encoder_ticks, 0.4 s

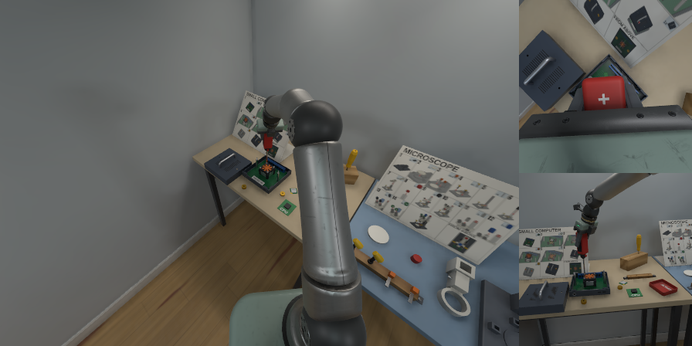R joints -3 40 1 76 -1 38 0, 748 45 225, 44 3 -90, 7 -100 0, 42. Torso joints 588. Head -5 46. Camera 11 143 740, 69 -6 -72, -8 -100 0
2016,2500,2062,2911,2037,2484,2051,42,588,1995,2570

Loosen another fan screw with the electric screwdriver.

2014,2507,2060,2915,2035,2475,2052,32,587,1995,2570
